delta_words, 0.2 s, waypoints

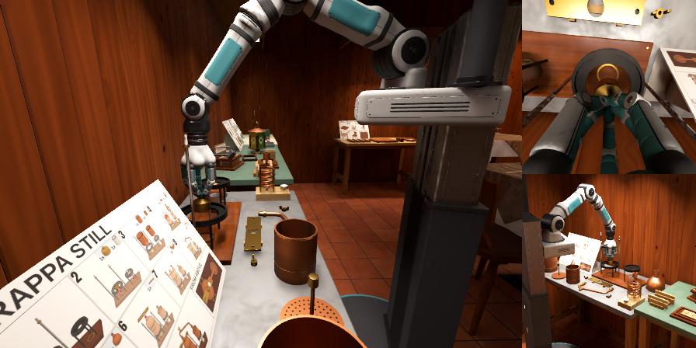R -191 246 695, -2 100 -3, -75 -3 -66, 5, tips 0 -10 145, 11 -3 146, 6 9 145, -6 8 145, -10 -4 145. Base. Camera 425, 0 26 96, 100 2 0

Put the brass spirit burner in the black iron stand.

R down 15 tipaway 0 close 5t500504498i490503494m495493495r506492494l508503495 B500500500
